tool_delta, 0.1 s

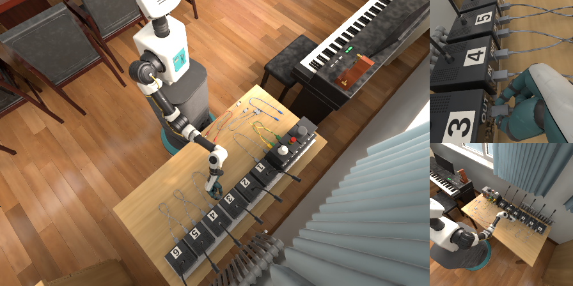R 23 1143 114, 52 62 -58, -83 20 -52, 1, tips 6 37 123, 16 61 126, 6 45 63, -10 43 56, -22 42 51. Base. Camera 1199, 0 94 35, 100 0 0

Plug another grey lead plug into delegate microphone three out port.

R501501501500500500499t509501500i500494497m500500505r500499503l501499503 B500500500
